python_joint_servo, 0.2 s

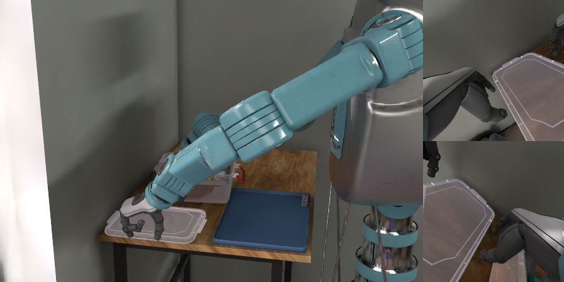R joints 41 1 -49 70 -2 -67 50, 559 -26 23, 0 0 -100, 100 -1 0, 32, tips 15 15 124, 15 79 125, 6 44 74. L joints 72 39 -105 81 33 -26 86, 561 179 23, -1 -31 -95, -100 1 0, 32, tips 15 -15 124, 15 -79 126, 6 -44 75. Torso joints 322. Base. Camera 192 1244 598, 19 -94 -30, -98 -20 1
right.servo_j([0.708, 0.024, -0.850, 1.218, -0.028, -1.170, 0.868])
right.gripper.move(0.032)
right.move_thumb(0.015, 0.015, 0.124)
right.move_index(0.015, 0.079, 0.125)
right.move_middle(0.006, 0.044, 0.074)
left.servo_j([1.254, 0.688, -1.830, 1.411, 0.582, -0.449, 1.497])
left.gripper.move(0.032)
left.move_thumb(0.015, -0.015, 0.124)
left.move_index(0.015, -0.079, 0.126)
left.move_middle(0.006, -0.044, 0.075)
torso.move(0.322)
base.move(0.000, 0.000, 0.000)

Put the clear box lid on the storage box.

right.servo_j([0.704, 0.016, -0.853, 1.190, -0.037, -1.144, 0.876])
left.servo_j([1.230, 0.674, -1.818, 1.387, 0.561, -0.441, 1.505])
left.gripper.move(0.031)
left.move_thumb(0.015, -0.014, 0.124)
left.move_middle(0.006, -0.043, 0.074)
